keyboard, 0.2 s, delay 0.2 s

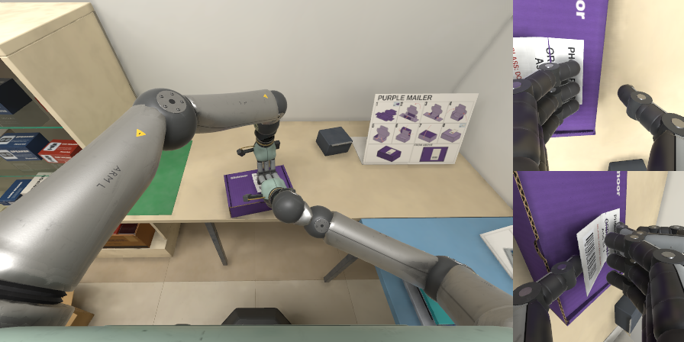R 36 580 417, -17 66 73, -15 -75 64, 21, tips 0 -23 145, 23 15 146, 0 16 147, -23 15 146. L 24 598 528, -2 99 14, -22 -14 97, 39, tips 0 30 145, 23 -27 146, 0 -27 146, -23 -28 147. Base. Head 0 50. Camera 694, 0 77 64, 100 0 0

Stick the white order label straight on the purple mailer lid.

R> r3 s9 i2 thumb 0 4 1 L> s1 z8
